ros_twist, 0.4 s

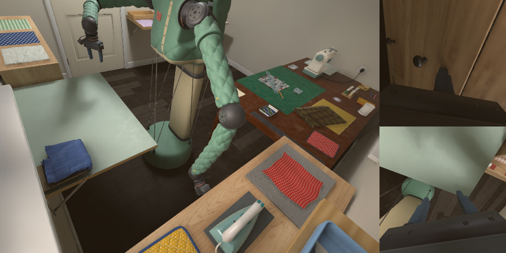R 495 -253 1011, -1 0 -100, 58 -81 0, 66. L 274 820 533, -1 81 -59, 0 59 81, 0. Base. Camera 837 1038 1663, -53 -50 -69, -78 61 16

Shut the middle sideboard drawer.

right_twist: {linear: {x: 0.000, y: 0.000, z: 0.000}, angular: {x: 0.00, y: 0.00, z: 0.00}}
right_gripper: {position: 0.066}
left_twist: {linear: {x: -0.002, y: 0.020, z: 0.000}, angular: {x: 0.00, y: 0.00, z: 0.00}}
left_gripper: {position: 0.000}
cmd_vel: {linear: {x: 0.000, y: 0.000}, angular: {z: 0.000}}
